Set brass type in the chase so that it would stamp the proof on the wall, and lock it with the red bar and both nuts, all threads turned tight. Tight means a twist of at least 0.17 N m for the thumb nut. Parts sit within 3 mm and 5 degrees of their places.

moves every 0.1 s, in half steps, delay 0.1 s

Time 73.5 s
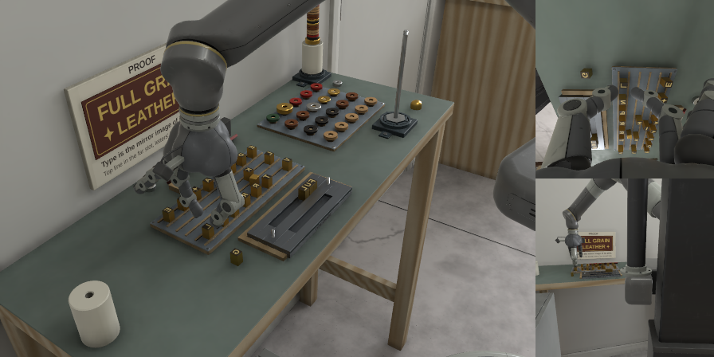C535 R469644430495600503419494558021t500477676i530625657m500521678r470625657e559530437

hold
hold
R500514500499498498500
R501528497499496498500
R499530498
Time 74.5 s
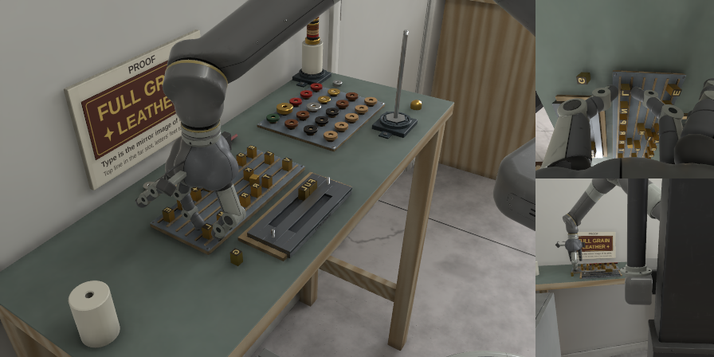C535 R469650429496600503418495557021t500477676i530625657m500521678r470625657e557533437

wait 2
Rt500503500m500497500
Rt500504500m500496500
hold
Rt500504500m500496500
Rt500504500m500501500
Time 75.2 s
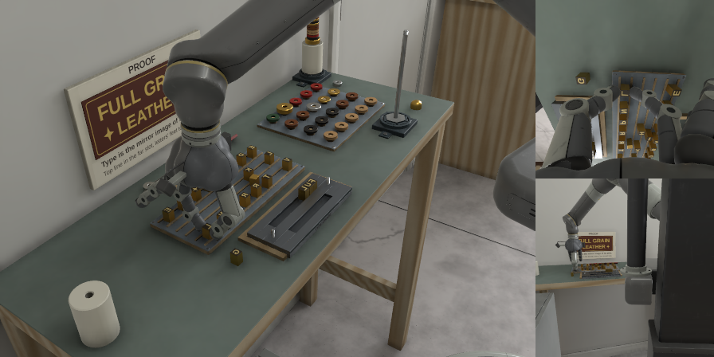C535 R469650429496600503418495557014t500480676i530625657m500518678r470625657e557533437

Rt500499500m500499500
Rt500502499i500498502m500493498r500498502
Rt500506497i500493506m500487495r500493506
R500498500t500509497m500485494r500493506
R500490500i500492506m500487495r500492506
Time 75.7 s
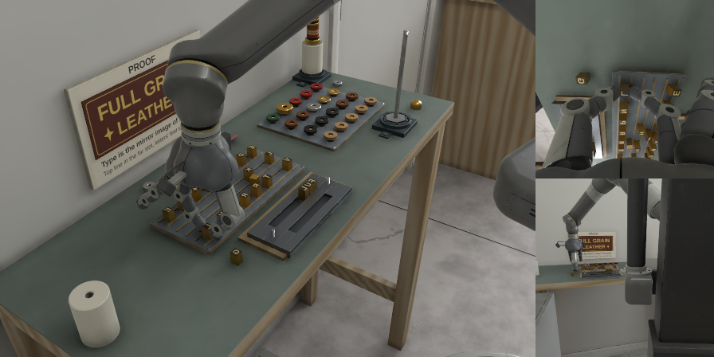C535 R469650429496600503418495557011t500481675i530619662m500516677r470620661e557533437

R503478501t500509497i500492506m500487495r500492506
R509466505501500502500i500492506r500492506
R520462511i500492505r500492505
R547472524503500503500i500492505r500492505
R570484538504500505500i500492505r500492505
